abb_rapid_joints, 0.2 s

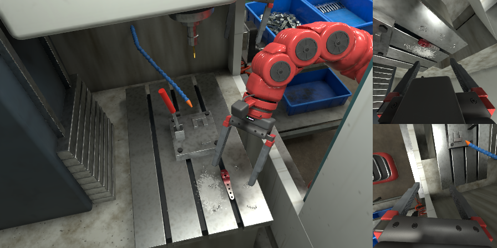R joints 63 34 -35 8 20 -37 123, 683 -191 173, 24 15 -96, 94 -27 20, 80. L joints 1 26 -9 9 -34 -32 -129, 814 170 76, 42 40 -82, -69 73 0, 80. Torso joints 772. Camera 932 490 619, -6 -66 -75, -98 18 -9
T_ROB_R: MoveAbsJ [63.3,34.4,-35.1,8.5,20.2,-37.1,123.1], vmax, fine, tool0;
T_ROB_R: g_MoveTo 80.0;
T_ROB_L: MoveAbsJ [0.6,26.5,-9.3,9.1,-33.6,-31.9,-129.3], vmax, fine, tool0;
T_ROB_L: g_MoveTo 80.0;
Set_torso [771.8];

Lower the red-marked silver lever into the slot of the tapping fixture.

T_ROB_L: MoveAbsJ [0.5,26.1,-9.1,8.9,-33.6,-31.3,-128.7], vmax, fine, tool0;
